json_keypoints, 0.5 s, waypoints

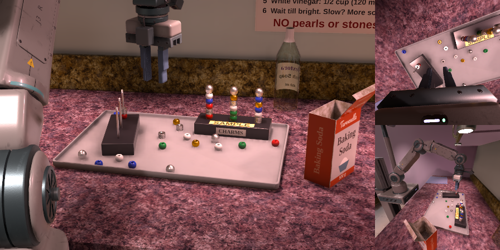R 661 -56 140, 0 0 -100, -34 -94 0, 28. Base. Camera -440 -298 494, 91 14 -39, 15 -99 -1
{"arm": {"points": [660.8, -56.1, 260.0, 668.8, -33.5, 140.0, 652.8, -78.7, 140.0]}, "base": [0.0, 0.0, 0.000]}

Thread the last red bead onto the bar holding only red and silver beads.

{"arm": {"points": [643.8, -179.2, 240.6, 665.0, -167.4, 120.7, 623.0, -190.4, 120.6]}}
